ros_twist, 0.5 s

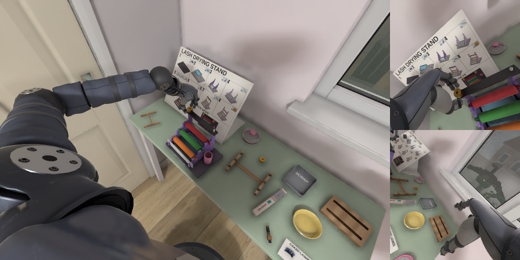R 378 -329 229, 32 12 -94, 88 32 34, 96, tips 15 -12 123, 24 105 125, 7 107 126, -10 40 66, -21 39 60. L 556 357 170, 1 -1 -100, -99 15 -1, 29, tips 15 -25 125, 24 -69 125, 6 -69 125, -10 -41 64, -22 -39 59. Base. Head 33 51. Camera 113 41 702, 52 34 -78, 54 -84 0

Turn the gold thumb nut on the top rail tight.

right_twist: {linear: {x: 0.000, y: 0.000, z: 0.000}, angular: {x: 0.00, y: 0.00, z: 0.00}}
right_gripper: {position: 0.096}
right_thumb: {thumb_x: 0.000, thumb_y: 0.000, thumb_z: 0.000}
right_index: {index_x: 0.000, index_y: 0.000, index_z: 0.000}
right_middle: {middle_x: 0.000, middle_y: 0.000, middle_z: 0.000}
right_ring: {ring_x: 0.000, ring_y: 0.000, ring_z: 0.000}
right_little: {little_x: 0.000, little_y: 0.000, little_z: 0.000}
left_twist: {linear: {x: 0.001, y: 0.000, z: -0.002}, angular: {x: -0.03, y: 0.01, z: 1.74}}
left_gripper: {position: 0.029}
left_thumb: {thumb_x: 0.000, thumb_y: 0.000, thumb_z: 0.000}
left_index: {index_x: 0.000, index_y: 0.000, index_z: 0.000}
left_middle: {middle_x: 0.000, middle_y: 0.000, middle_z: 0.000}
left_ring: {ring_x: 0.000, ring_y: 0.002, ring_z: 0.004}
left_little: {little_x: 0.002, little_y: 0.000, little_z: 0.002}
cmd_vel: {linear: {x: 0.000, y: 0.000}, angular: {z: 0.000}}
head: {pan: 0.00, tilt: 0.00}
